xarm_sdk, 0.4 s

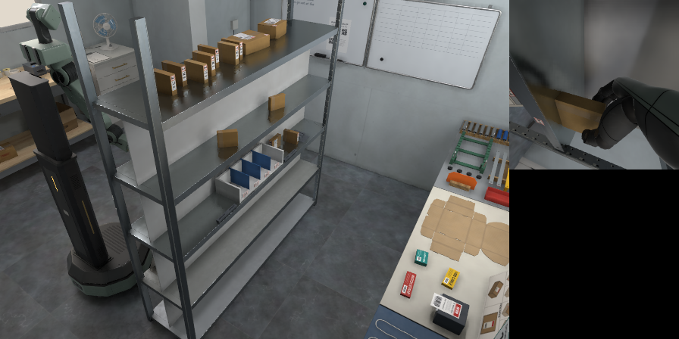R 92 -590 82, -87 2 -50, -2 -100 -1, 47, tips 20 23 148, 31 89 150, 8 89 150, -13 48 80. Base. Camera -942 -1929 1440, 67 45 -58, 56 -83 1
arm.set_servo_cartesian([91.9, -590.0, 82.2, -179.4, 60.2, -0.8])
arm.set_gripper_position(347)
arm.move_thumb(19.7, 22.8, 148.4)
arm.move_index(31.2, 88.8, 150.1)
arm.move_middle(8.5, 89.1, 149.7)
arm.move_ring(-13.4, 48.3, 79.7)
base.move(0.0, 0.0, 0.0)

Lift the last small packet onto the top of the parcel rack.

arm.set_servo_cartesian([97.5, -590.1, 81.0, -179.9, 69.3, -1.3])
arm.set_gripper_position(349)
arm.move_thumb(19.8, 22.8, 148.4)
arm.move_index(31.2, 89.0, 150.1)
arm.move_middle(7.7, 89.6, 150.2)
arm.move_ring(-13.3, 48.3, 79.8)
base.move(-0.1, 0.0, 0.0)
